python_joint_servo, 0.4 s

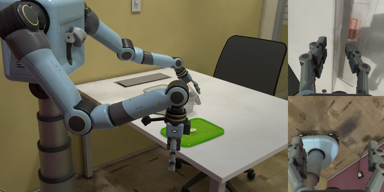R joints 30 0 87 0 -115 0, 514 -241 110, -1 0 -100, 0 -100 0, 104. L joints 39 35 34 39 -45 -109, 606 629 32, 54 15 -83, -80 -22 -56, 36. Torso joints 435. Camera 529 -1101 647, -12 93 -35, 99 14 2
right.servo_j([0.519, -0.001, 1.522, -0.002, -2.011, 0.000])
right.gripper.move(0.104)
left.servo_j([0.677, 0.605, 0.592, 0.683, -0.777, -1.907])
left.gripper.move(0.036)
torso.move(0.435)

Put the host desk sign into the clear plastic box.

right.servo_j([0.519, 0.000, 1.521, -0.001, -2.010, 0.000])
left.servo_j([0.676, 0.604, 0.595, 0.678, -0.777, -1.903])
left.gripper.move(0.000)
